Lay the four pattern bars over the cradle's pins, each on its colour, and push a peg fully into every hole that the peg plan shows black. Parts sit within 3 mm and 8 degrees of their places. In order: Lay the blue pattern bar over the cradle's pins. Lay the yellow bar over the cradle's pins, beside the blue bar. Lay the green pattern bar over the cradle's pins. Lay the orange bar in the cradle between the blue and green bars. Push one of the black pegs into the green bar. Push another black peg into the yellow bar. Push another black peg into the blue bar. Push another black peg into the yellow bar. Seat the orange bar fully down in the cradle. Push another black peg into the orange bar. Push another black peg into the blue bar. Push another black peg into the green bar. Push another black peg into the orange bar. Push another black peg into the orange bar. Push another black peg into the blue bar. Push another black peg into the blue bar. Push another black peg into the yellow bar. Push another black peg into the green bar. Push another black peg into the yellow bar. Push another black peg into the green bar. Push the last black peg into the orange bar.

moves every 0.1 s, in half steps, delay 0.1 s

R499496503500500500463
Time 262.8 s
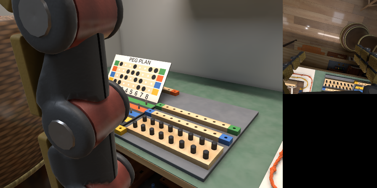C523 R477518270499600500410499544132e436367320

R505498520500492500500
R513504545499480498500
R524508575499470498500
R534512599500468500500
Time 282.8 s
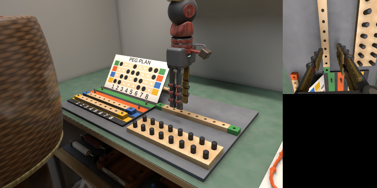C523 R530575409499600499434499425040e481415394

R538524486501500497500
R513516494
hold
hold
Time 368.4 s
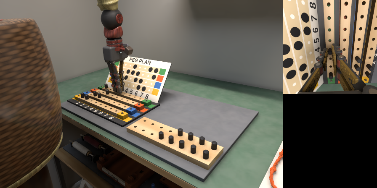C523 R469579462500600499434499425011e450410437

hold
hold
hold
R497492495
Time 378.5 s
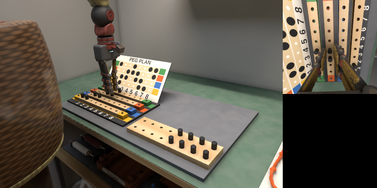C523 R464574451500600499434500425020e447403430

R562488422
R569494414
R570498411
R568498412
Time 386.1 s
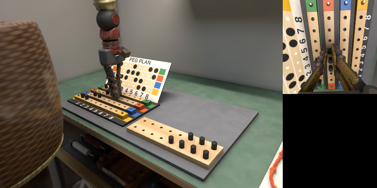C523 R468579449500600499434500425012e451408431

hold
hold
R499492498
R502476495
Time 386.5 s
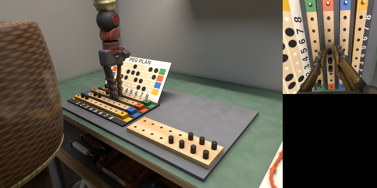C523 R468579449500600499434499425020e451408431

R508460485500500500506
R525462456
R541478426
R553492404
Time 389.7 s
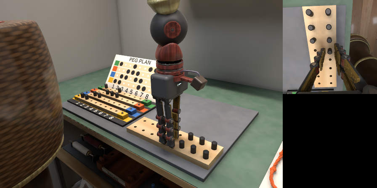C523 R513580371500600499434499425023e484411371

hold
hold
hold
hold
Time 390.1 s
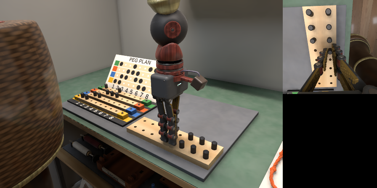C523 R513580371500600499434499425012e484410371

hold
hold
R497484499
R498460501
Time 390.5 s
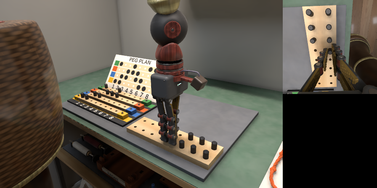C523 R513580371500600499434499425011e484410371

R487446515
R465452542501500502500
R445470568
R433486585
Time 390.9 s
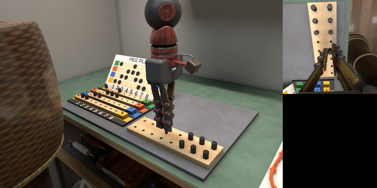C523 R507571379500600499434499425011e478401377

R428496592
R426498593
R426498593
R425498591
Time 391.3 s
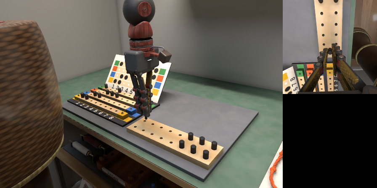C523 R493571399500600498434499425011e471399392

R423498592
R424498594
R424498594
R424498594
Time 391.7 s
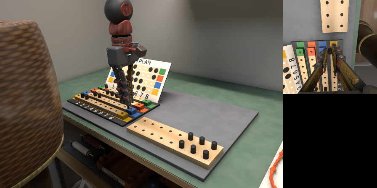C523 R478570418500600498434499425011e461399408

R424500594
R426502593
R435508580
R453518557
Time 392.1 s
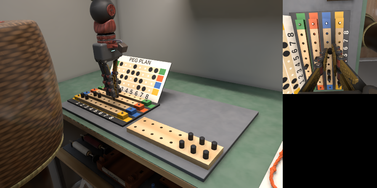C523 R464571437501600498434499425011e449400423

R470520530
R488510513
hold
R500498496
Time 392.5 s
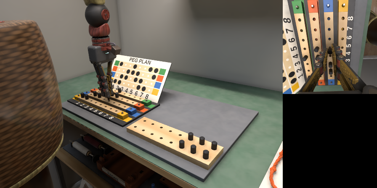C523 R460574441500600499434499425011e448402427

hold
hold
hold
R501498502
hold
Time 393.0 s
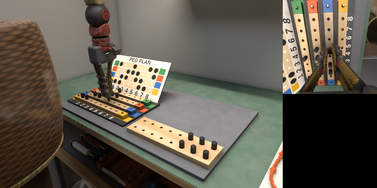C523 R460574441500600499434499425011e448402427

hold
hold
R498500496
R498502496
R497504499
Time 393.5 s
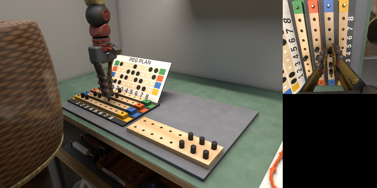C523 R461575441500600499434499425011e448403427

R500506500
R499512498
R499518498
R498524496
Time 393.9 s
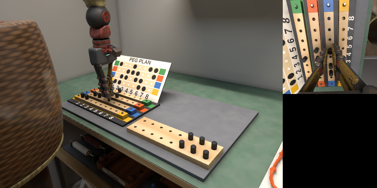C523 R461577441500600499434499425011e449405428

R498528496
R498522496
hold
hold
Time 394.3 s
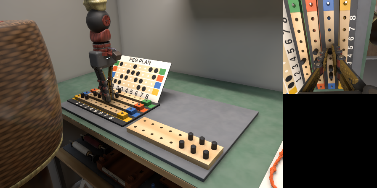C523 R461579441500600499434500425011e449407429

R499508498
R499502498500500500510
R499500498500500500509
hold
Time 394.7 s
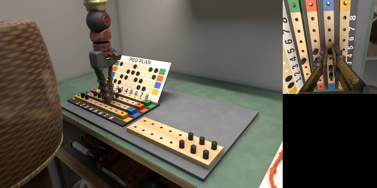C523 R461579441500600499434499425011e449407429

hold
hold
hold
R498494496
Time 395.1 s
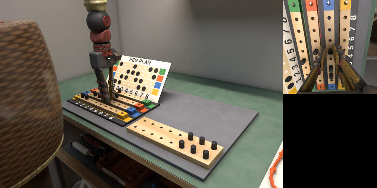C523 R461579442500600499434499425020e449407429

R502478495
R508462489500500500506
R530462470
R551476445
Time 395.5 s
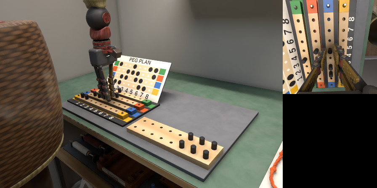C523 R462574440500600499434500425020e450402425

R570490429
R578496423
R580498419
R579498420
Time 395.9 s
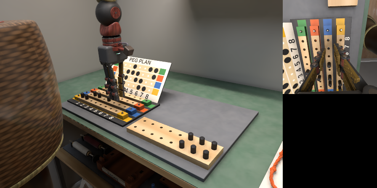C523 R476572426500600500434499425026e463400413

R576498419
R576496419
R577496421
R577498421
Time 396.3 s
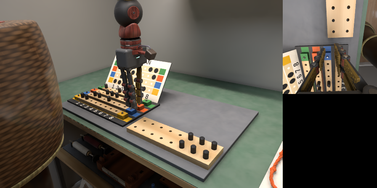C523 R492572409499600500434499425026e473401399

R577498421
R579496420
R577496421
R576498419
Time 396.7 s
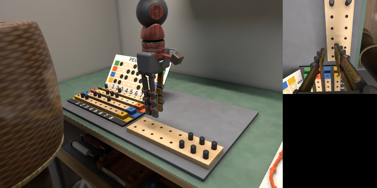C523 R508573393499600500434500425026e480403385

R575500422
R571502427
R555508441
R536514460
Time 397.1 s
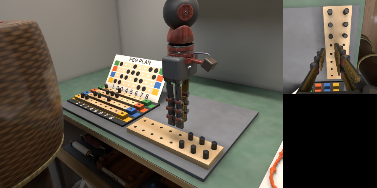C523 R523573377499600500434500425026e486407374

R515510481
hold
hold
hold
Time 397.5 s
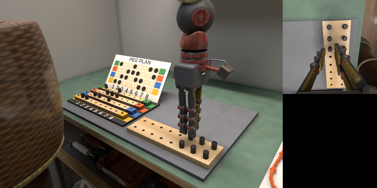C523 R527575374500600500434499425026e487409372

hold
hold
hold
hold
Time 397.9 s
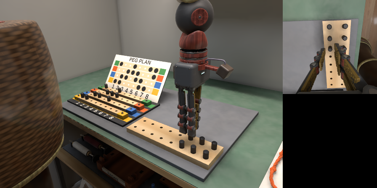C523 R527575374500600499434499425026e487409372

hold
R495510498
R495522498
R496524497
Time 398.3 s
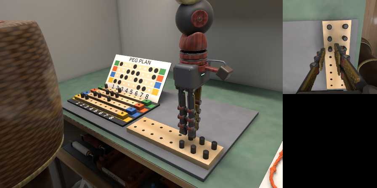C523 R526578374500600499434499425026e488411372

R499516498
R497506499
hold
hold
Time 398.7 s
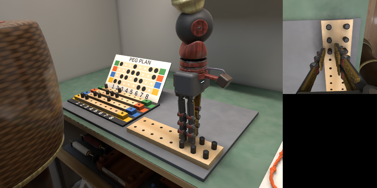C523 R527581374500600499434499425026e489414372

R497496499500500500474
hold
hold
hold
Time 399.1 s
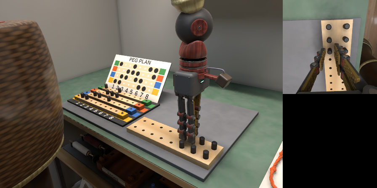C523 R527580374500600499434499425020e489414372

hold
hold
hold
hold
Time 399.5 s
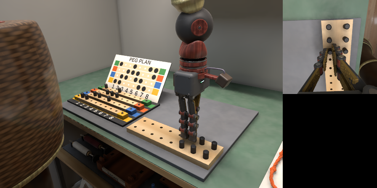C523 R527580374500600499434499425012e489414372

R497492499
R497472499
R493450504
R472446525
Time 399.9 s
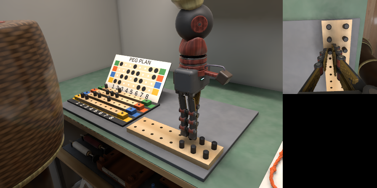C523 R526576374500600499434499425011e487409372

R446460549
R428478570
R421490580
R416498582
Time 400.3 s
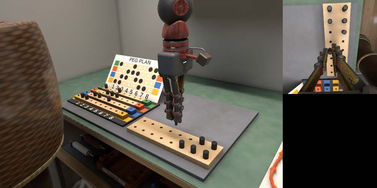C523 R514570387500600499434499425011e480402382

R416498582
R416498582
R413498581
R414498583
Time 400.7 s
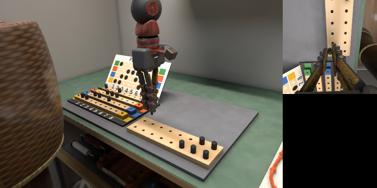C523 R497571405500600498434499425011e473400397

R414496583
R414498583
R414498583
R416500582
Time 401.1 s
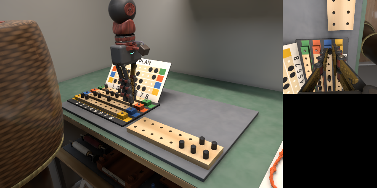C523 R480571422500600498434499425011e462399412

R419504579
R437512561
R457520539
R478516518
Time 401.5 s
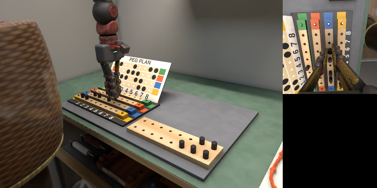C523 R467573435500600498434499425011e453401423

hold
hold
hold
R500500500
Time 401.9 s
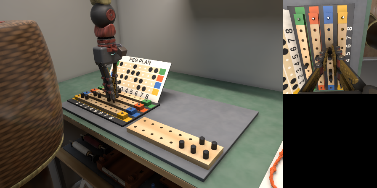C523 R466574436500600499434499425011e454402424

R500504500
R500506500
R499506498
R499510498
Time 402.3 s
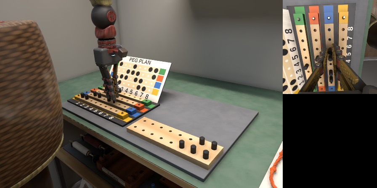C523 R466576436500600499434499425011e454403425

R498518496
R499524498
R499528498
R497522499
